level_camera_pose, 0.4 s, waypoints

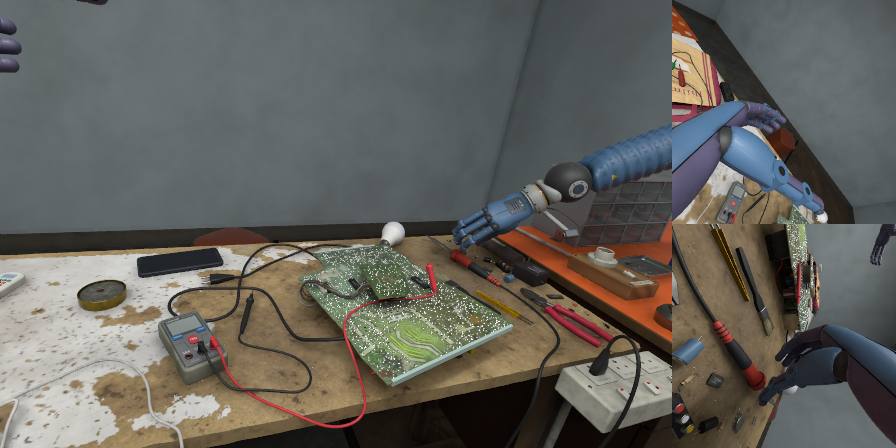R 358 336 793, -34 81 48, -85 -5 -52, 52, tips 15 8 144, 23 75 142, 6 75 142, -10 76 138. L -244 -22 342, 44 8 89, 88 -25 -41, 116, tips 15 27 139, 23 -111 142, 6 -111 142, -11 -111 137. Camera 1152, 4 37 93, 100 -10 0
R589584448466581548415495448052t500500500i500500500m500500500r500500500 L439495336544508589588475459116t500500500i500500500m500500500r500500500

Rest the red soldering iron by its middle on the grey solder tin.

R587594451465580548416495447049t500502501i501498500m500500501r500498500
